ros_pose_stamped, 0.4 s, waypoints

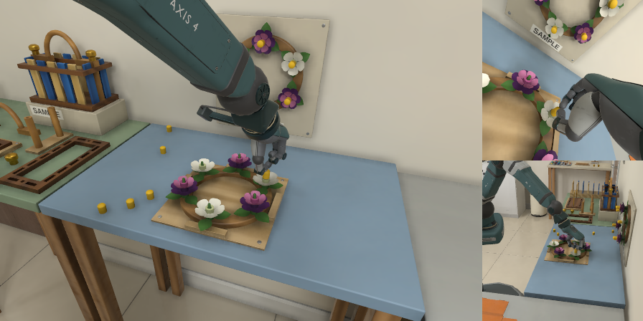R 519 -360 60, 0 0 -100, 77 -64 0, 0, tips 17 36 106, 19 53 108, 6 43 74. Base. Camera -1 -280 407, 85 -4 -52, -4 -100 2
pose: {position: {x: 0.5187, y: -0.3598, z: 0.0605}, orientation: {x: -0.905, y: -0.425, z: 0.000, w: 0.000}}
gripper: {position: 0.0000}
thumb: {thumb_x: 0.0175, thumb_y: 0.0358, thumb_z: 0.1062}
index: {index_x: 0.0192, index_y: 0.0535, index_z: 0.1076}
middle: {middle_x: 0.0058, middle_y: 0.0432, middle_z: 0.0736}
base: {forward: 0.0000, left: 0.0000, turn_left: 0.000}

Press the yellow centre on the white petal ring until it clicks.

pose: {position: {x: 0.5187, y: -0.3598, z: 0.0527}, orientation: {x: -0.905, y: -0.425, z: 0.000, w: 0.000}}
thumb: {thumb_x: 0.0175, thumb_y: 0.0411, thumb_z: 0.1063}
index: {index_x: 0.0193, index_y: 0.0513, index_z: 0.1080}
middle: {middle_x: 0.0057, middle_y: 0.0433, middle_z: 0.0738}
base: {forward: -0.0001, left: 0.0000, turn_left: 0.000}
